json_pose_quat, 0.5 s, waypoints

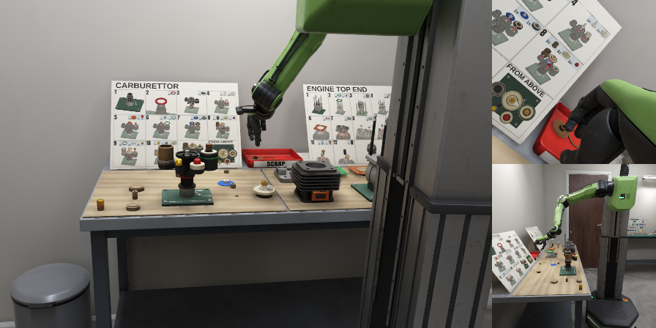R 157 -675 103, -8 -29 -95, 19 -94 27, 23, tips 15 28 124, 24 66 125, 7 66 125, -10 40 66. Base. Camera 220 719 414, -2 -96 -27, -100 1 4
{"arm": {"position": [0.157, -0.675, 0.103], "rotation": [0.144, 0.984, 0.090, -0.052], "gripper": 0.023, "thumb": [0.015, 0.028, 0.124], "index": [0.024, 0.066, 0.125], "middle": [0.007, 0.066, 0.125], "ring": [-0.010, 0.040, 0.066]}, "base": [0.000, 0.000, 0.000]}

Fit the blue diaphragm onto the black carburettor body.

{"arm": {"position": [0.214, -0.575, 0.080], "rotation": [0.044, 0.937, 0.337, -0.082], "thumb": [0.015, 0.027, 0.125]}}
